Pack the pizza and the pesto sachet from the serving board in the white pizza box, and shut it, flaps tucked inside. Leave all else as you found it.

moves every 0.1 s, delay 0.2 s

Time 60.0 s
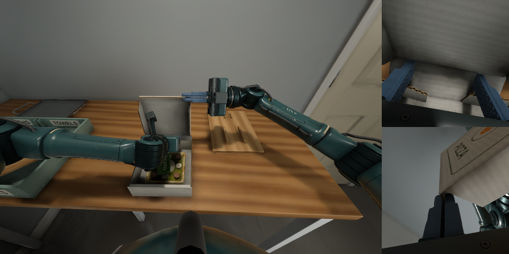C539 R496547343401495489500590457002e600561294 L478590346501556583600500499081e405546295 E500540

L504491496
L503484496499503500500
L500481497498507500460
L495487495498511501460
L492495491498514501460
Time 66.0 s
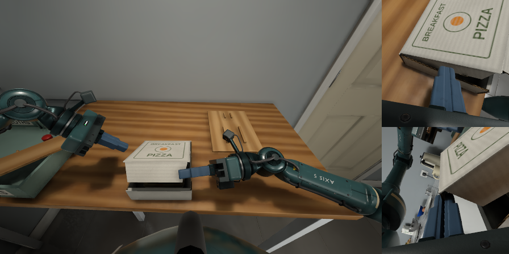C539 R496575293401508489500580560002e617575268 L457570318565574514521500402000e373528254 E500540

R500506499504500500500e500504496 L549507501499501506500
Re501501498 L547507500499501505500
L536509500500500503500
R500500500499501500524 L523511500500500502500
L513511500
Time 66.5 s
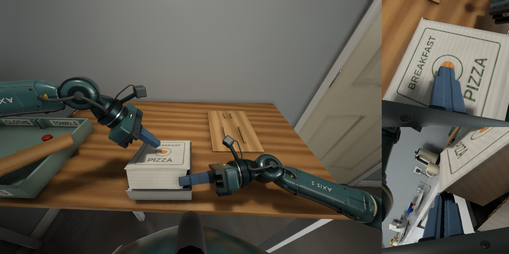C539 R496579292401509489500575566002e617577266 L481573320557581511519500402000e386518276 E500540

R500501500500501500500 L507509500
hold
R502500500
R512500500 L500500500
R523500499
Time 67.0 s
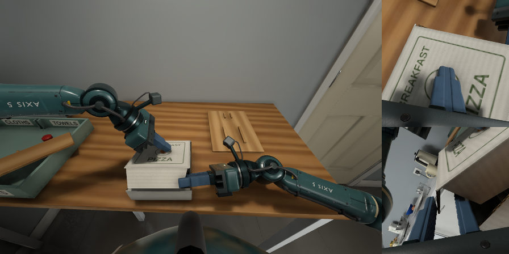C539 R496579293401509491501576566026e618577265 L485577320556582511519500402000e389518280 E500540

R527500499
R525500500
R515500500
hold
hold
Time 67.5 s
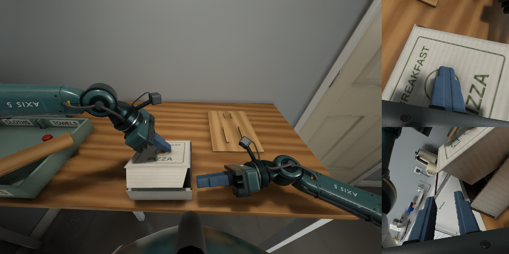C539 R508579292401509491501576565026e624573257 L485577320556582511519500402000e389518280 E500540

hold
hold
R500500492494499497474
R499501482488498493500
R496501477486498491500
R492501477486499490500
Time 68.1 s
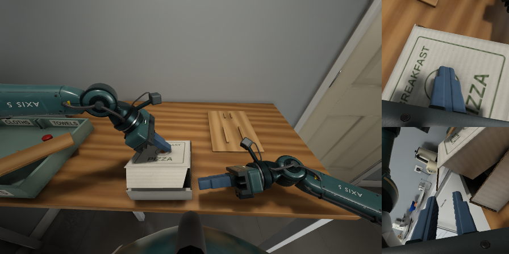C539 R508579289402513488504581559013e626570257 L485577320556582511519500402000e389518280 E500540

R483502482486499490500
R475503490486500490500
R469503496486502490500
R468503499486505490500
R472502500487506489500
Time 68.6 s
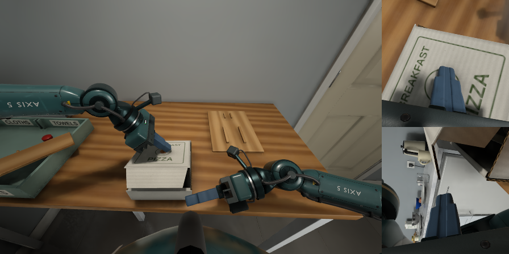C539 R497580281405527483519591536000e621566270 L485577320556582511519500402000e389518280 E500540

R479502501487506489500
R489503505486507490500
R497503510487507490500
R500505514492508494500 L498500499
R500506517497509498500 L497500498
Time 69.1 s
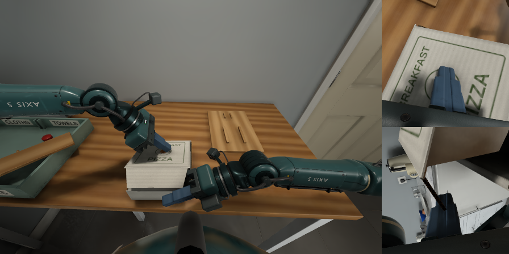C539 R488581282410541485540591510000e611561285 L485577320556582511519500402000e389518280 E500540

R500505518499509500500 L498502497
R500503520500509500500 L500504496
R500501520501507500500 L500507495
R500499518501504501500 L500509494
R500498515 L499512494
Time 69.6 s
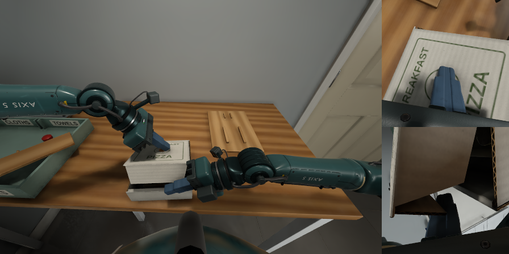C539 R487584291410543497543590501000e611563285 L484576320557581512519501402000e388518279 E500540

R500497512 L500515493
R500499505 L500512496
R500502500 L500510495
R500503498 L500513494
R500502496 L500514495
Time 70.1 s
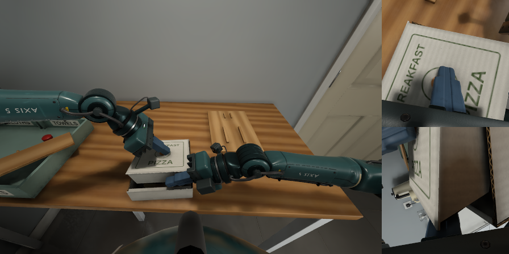C539 R487585294409542498542591501000e611563285 L484580319557581512519501402000e388520279 E500540

R501499491500499500500 L501511497
R501496486500498500500 L500508498
R502491487500497500500e503493501 L500507499
R504486492500496500500e504486503 L500507500
R508480501 L500506500
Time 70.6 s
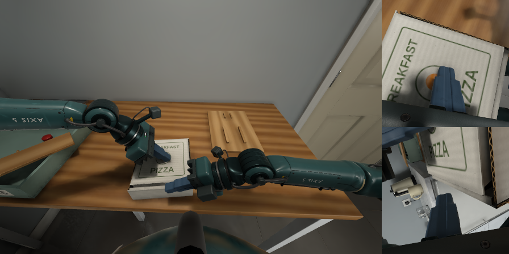C539 R488583289409542496542591502000e612563284 L484586317556582511519500402000e388522280 E500540

R511477507 L500505500
R508484505500499500500
L500503500
hold
hold
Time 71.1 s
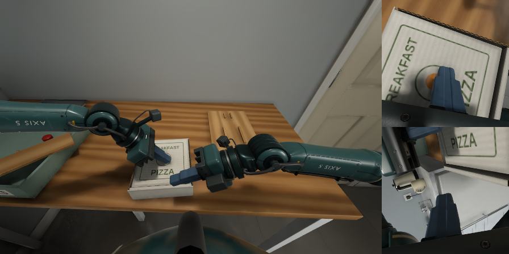C539 R492575291410542494542591503000e615556284 L484587317557582511519500402000e388522280 E500540

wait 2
R507498508501502497540 L500495500
R514496516503505494540 L499486500500500500540
R522494524505507490540 L495475501500498500540
R528492530506509488540 L489470501500495500540
R531491533507510487540 L478474502500490500540e485490476
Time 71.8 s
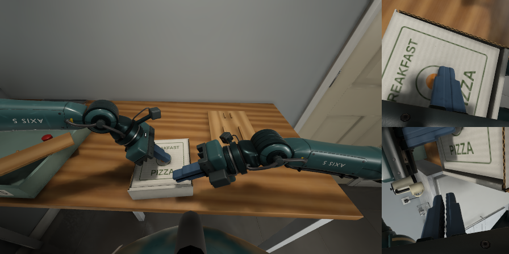C539 R496574295412548499548588504014e618552282 L484583317556582511519500402003e387521278 E500540

R531491533507510486533 L468479503500486500540
R532490534507510486500 L461481503500484500535
R531490534506509487500 L459484503500483501500
R528491530506508488500 L463486503500484501500
R524493525505507490500e503485498 L469488503500486500500
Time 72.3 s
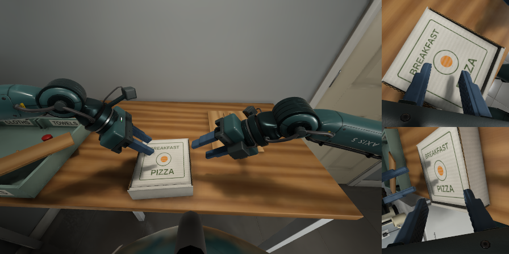C539 R513569314429567521569572504059e622541279 L468570318553582524542500409048e376520260 E500540

R518495518504506493500e502489498 L477491502500490500500
R510497510503504495500 L486495501500494500500
R504498505 L494498501
hold
R500500500
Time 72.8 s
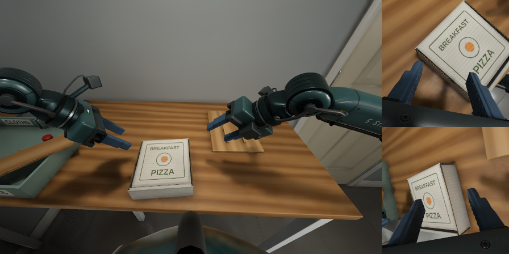C539 R522566324442574533579562501060e623537279 L455565318547582534559500419060e372523251 E500540

hold
hold
hold
hold
hold
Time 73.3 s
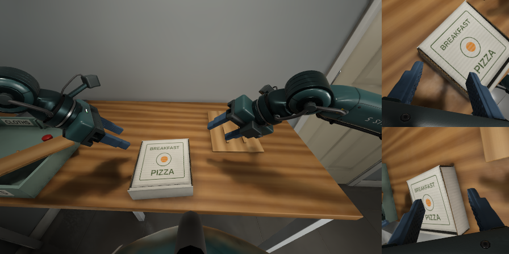C539 R522566324442574533579562501060e623537279 L455565318547582534558500419060e372523251 E500540

hold
hold
hold
hold
hold
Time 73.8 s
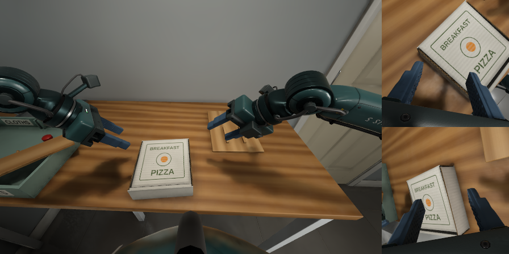C539 R522566324442574533579562501060e623537279 L455565318547582534558500419060e372523251 E500540

done
